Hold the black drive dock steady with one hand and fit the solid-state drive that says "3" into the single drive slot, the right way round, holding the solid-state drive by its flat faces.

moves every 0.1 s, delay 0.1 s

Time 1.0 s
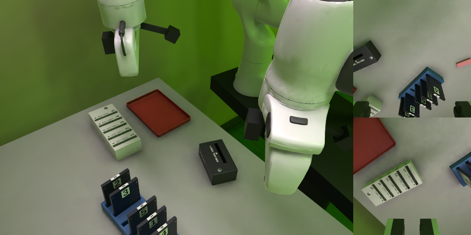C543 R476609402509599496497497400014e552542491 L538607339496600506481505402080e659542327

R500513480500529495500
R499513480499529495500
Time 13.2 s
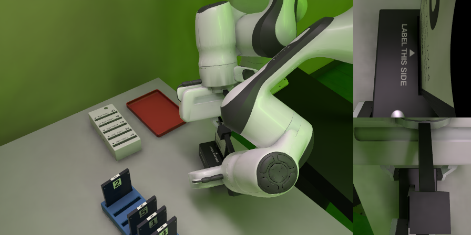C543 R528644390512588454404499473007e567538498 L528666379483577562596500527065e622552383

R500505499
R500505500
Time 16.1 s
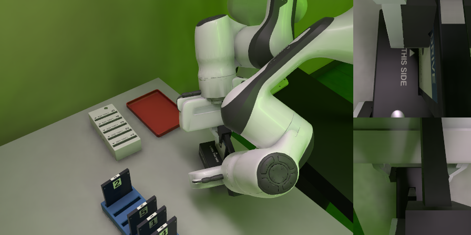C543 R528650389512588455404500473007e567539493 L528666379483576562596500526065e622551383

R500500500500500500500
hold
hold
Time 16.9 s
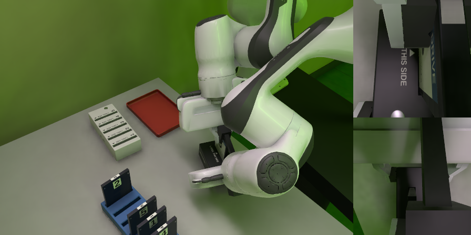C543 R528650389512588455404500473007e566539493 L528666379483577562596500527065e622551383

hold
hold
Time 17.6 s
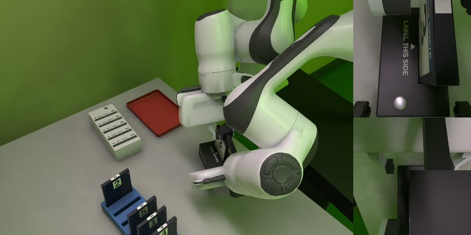C543 R528645391512588454404500473024e567538498 L529662375483576562596500527080e625549379

R497467509 L506475477
R497464510 L507472475
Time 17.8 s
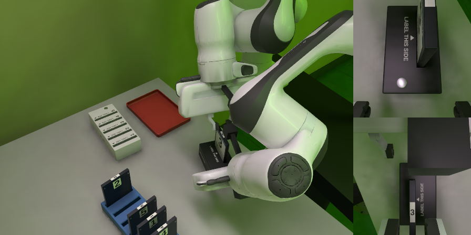C543 R528640392512588454404500474024e568537501 L531658371483576562596500527080e626547377

R497465510 L507473477
R498469508 L506476479e517490479
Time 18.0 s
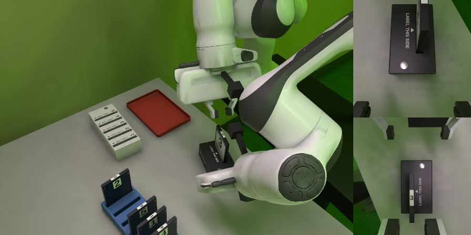C543 R527630395512588454404500474024e570536511 L533650365482576562596500527080e633542368

R498479506 L503485486
L501494495
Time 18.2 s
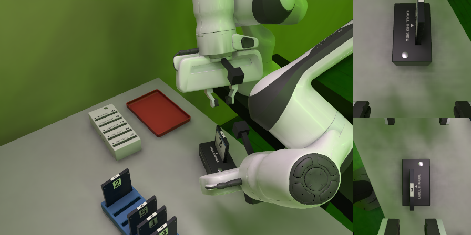C543 R526625397512588454404500474024e571536514 L533647361482576562596501527080e634542366

R500499500 L500499500
hold
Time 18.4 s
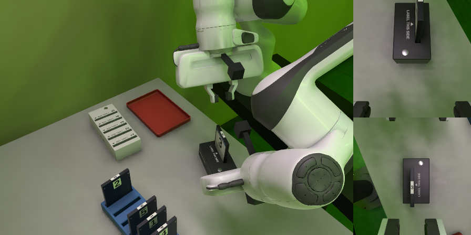C543 R526624397512588455404500473024e571536516 L533646361483577562596500527080e635541364

hold
hold
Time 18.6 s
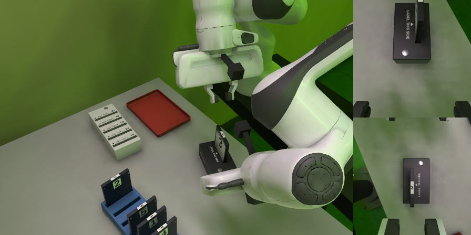C543 R526624397512588455404500473024e571536516 L533646361483577562596500527080e635541364

hold
hold
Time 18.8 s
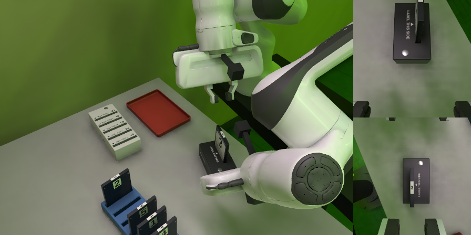C543 R526624397512588455404500473024e571536516 L533646361483577562596500527080e635541364

hold
hold
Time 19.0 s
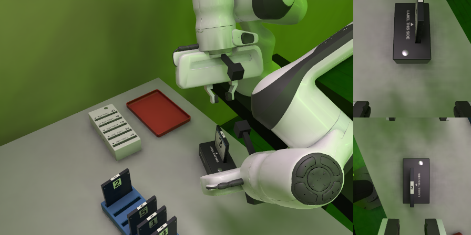C543 R526624397512588455404500473024e571536516 L533646361483577562596500527080e635541364

hold
hold
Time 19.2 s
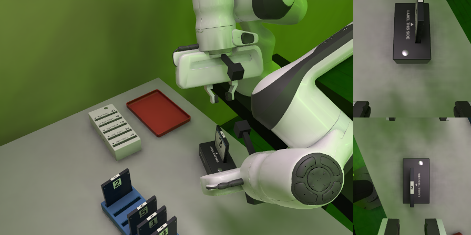C543 R526624397512588455404500473024e571536516 L533646361483577562596500527080e635541364

done
